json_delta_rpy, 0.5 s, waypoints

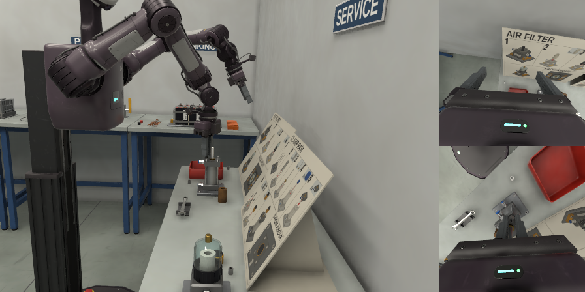R 452 21 143, -1 0 -100, 52 85 0, 14. L 610 253 323, 45 2 -89, 4 -100 0, 110. Base. Camera 485 -1217 462, 1 97 -23, 100 0 4

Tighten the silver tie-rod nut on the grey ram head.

{"right": {"position": {"x": -0.5, "y": -0.2, "z": 0.0}, "rotation": {"roll": -0.1, "pitch": 0.1, "yaw": -5.9}, "grip": 0.00}, "left": {"position": {"x": -0.1, "y": -0.3, "z": 0.2}, "rotation": {"roll": 0.1, "pitch": 0.0, "yaw": 0.0}}, "base": {"forward": -0.3, "left": -0.2, "turn_left": 0.0}}
